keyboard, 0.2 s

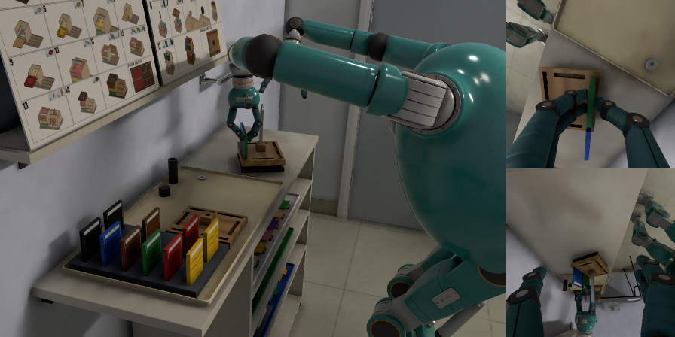R 116 438 1672, -16 82 -54, 95 -1 -30, 126, tips 0 -75 146, 12 74 147, -12 74 147. L -7 497 1384, 7 100 2, -99 7 -14, 3, tips 0 11 145, 12 -9 147, -12 -9 146. Base. Camera 611, 1 40 92, 100 -3 0

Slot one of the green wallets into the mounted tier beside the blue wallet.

L> r1 x1 thumb 0 11 5 index 0 -9 4 middle 0 -9 3
